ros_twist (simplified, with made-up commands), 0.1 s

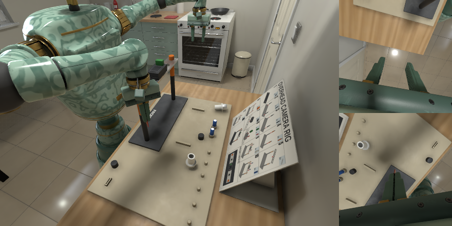R 415 -190 246, 7 -7 -99, -69 -72 0, 1. L 425 412 323, 0 1 -100, -100 -1 0, 46. Base. Camera 677 -558 632, -33 69 -64, 92 38 -5

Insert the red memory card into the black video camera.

right_twist: {linear: {x: 0.008, y: 0.167, z: 0.121}, angular: {x: 0.02, y: 0.00, z: 0.71}}
right_gripper: {position: 0.000}
left_twist: {linear: {x: 0.000, y: 0.000, z: 0.000}, angular: {x: 0.00, y: 0.00, z: 0.00}}
left_gripper: {position: 0.046}
cmd_vel: {linear: {x: 0.000, y: 0.000}, angular: {z: 0.00}}
